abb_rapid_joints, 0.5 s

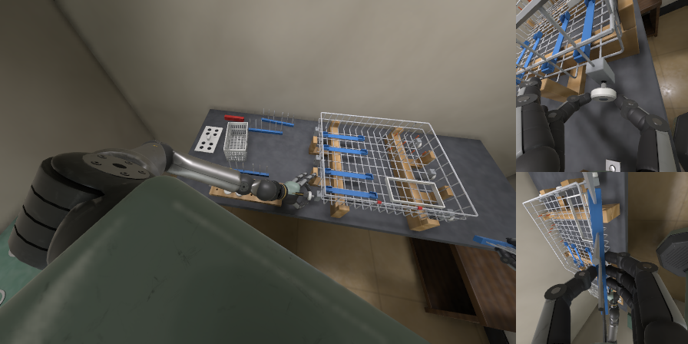R joints 97 98 -97 109 -55 20 -94, 489 -446 289, 46 46 -76, -78 -20 -60, 9, tips 0 -15 145, 23 12 146, 0 12 146, -23 12 147. L joints 32 46 -83 111 4 -28 102, 485 24 52, 58 -57 -58, -81 -32 -49, 34, tips 0 28 145, 23 -90 139, 0 -23 146, -23 -90 139. Torso joints 851. Base. Camera 112 35 733, 45 29 -85, 54 -84 0
T_ROB_R: MoveAbsJ [96.6,98.0,-96.6,109.0,-54.9,20.4,-93.8], vmax, fine, tool0;
T_ROB_R: g_MoveTo 9.3;
T_ROB_R: Set_thumb [0.0,-15.1,144.5];
T_ROB_R: Set_index [23.0,12.0,146.1];
T_ROB_R: Set_middle [0.0,11.9,146.5];
T_ROB_R: Set_ring [-23.0,11.5,146.5];
T_ROB_L: MoveAbsJ [31.7,46.5,-82.9,110.8,4.4,-28.3,102.1], vmax, fine, tool0;
T_ROB_L: g_MoveTo 33.6;
T_ROB_L: Set_thumb [0.0,28.3,144.8];
T_ROB_L: Set_index [23.0,-90.1,138.8];
T_ROB_L: Set_middle [0.0,-22.9,146.4];
T_ROB_L: Set_ring [-23.0,-90.0,138.8];
Set_torso [850.6];
Set_base [0.0,0.0,0.0];

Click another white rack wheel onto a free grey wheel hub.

T_ROB_R: g_MoveTo 0.0;
T_ROB_R: Set_thumb [0.0,-3.4,139.8];
T_ROB_R: Set_index [23.0,5.3,143.4];
T_ROB_R: Set_middle [0.0,5.8,144.4];
T_ROB_R: Set_ring [-23.0,4.7,143.7];
T_ROB_L: MoveAbsJ [31.8,45.1,-82.6,110.3,4.2,-29.2,102.1], vmax, fine, tool0;
T_ROB_L: g_MoveTo 18.4;
T_ROB_L: Set_thumb [0.0,24.6,144.0];
T_ROB_L: Set_index [23.0,-89.6,139.2];
T_ROB_L: Set_middle [0.0,-18.1,145.2];
T_ROB_L: Set_ring [-23.0,-89.5,139.2];
Set_base [-0.1,0.0,0.0];
